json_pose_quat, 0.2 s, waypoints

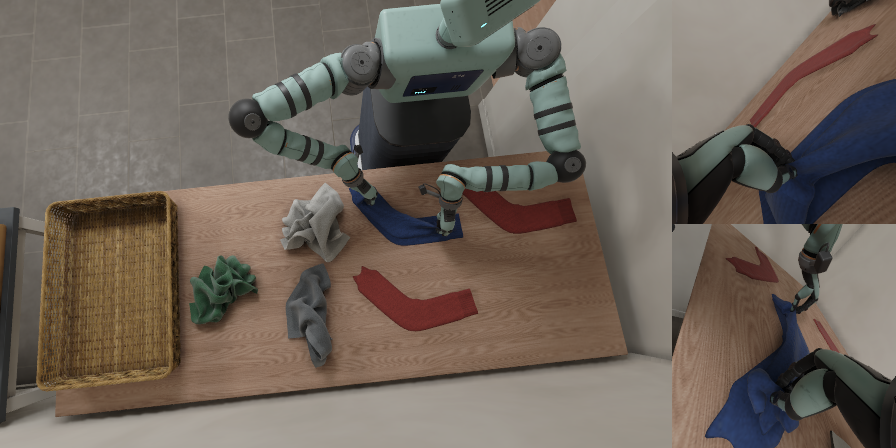R 336 -211 31, 0 0 -100, 73 68 0, 0, tips 14 36 102, 18 48 105, 2 45 104. L 460 9 32, 0 0 -100, -100 -5 0, 0, tips 14 -38 103, 19 -47 105, 7 -44 104. Base. Camera 650 -328 1186, -20 1 -98, 10 100 -1
{"right": {"position": [0.336, -0.211, 0.031], "rotation": [0.001, -0.398, -0.917, -0.002], "gripper": 0.000, "thumb": [0.014, 0.036, 0.102], "index": [0.018, 0.048, 0.105], "middle": [0.002, 0.045, 0.104]}, "left": {"position": [0.460, 0.009, 0.032], "rotation": [0.001, -0.726, 0.688, 0.000], "gripper": 0.000, "thumb": [0.014, -0.038, 0.103], "index": [0.019, -0.047, 0.105], "middle": [0.007, -0.044, 0.104]}, "base": [0.000, 0.000, 0.000]}

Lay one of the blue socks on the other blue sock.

{"right": {"position": [0.336, -0.209, 0.030], "thumb": [0.018, 0.065, 0.084], "index": [0.017, 0.026, 0.094], "middle": [0.004, 0.036, 0.099]}, "left": {"position": [0.460, 0.010, 0.032], "thumb": [0.017, -0.067, 0.085], "index": [0.016, -0.024, 0.093], "middle": [0.004, -0.034, 0.099]}}
